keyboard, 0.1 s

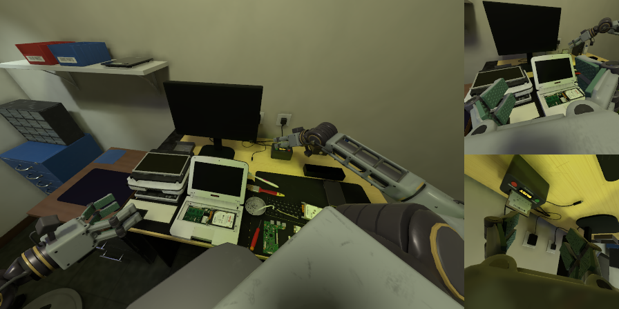R 263 450 636, -25 63 74, -95 0 -32, 86. L -291 379 234, 50 16 85, 84 -30 -44, 112. Head -34 40. Camera 629, 0 65 76, 100 0 0

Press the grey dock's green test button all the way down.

R> d2 r7 s15 e1 z26
